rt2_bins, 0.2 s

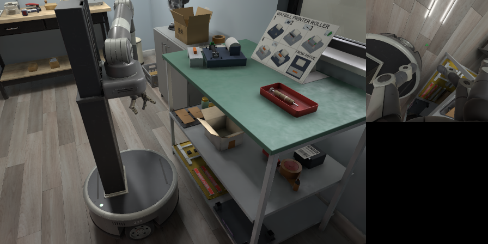R 141 389 521, 0 0 -100, 81 58 0, 49, tips 0 -37 176, 30 125 157, 0 35 178, -30 122 160. Base. Camera 49 -1201 1478, 20 80 -57, 96 -27 -3

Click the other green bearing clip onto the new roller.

0 128 128 125 128 128 128 172 128 128 128 128 128 128 128 128 128 128 128 128 128 128 128
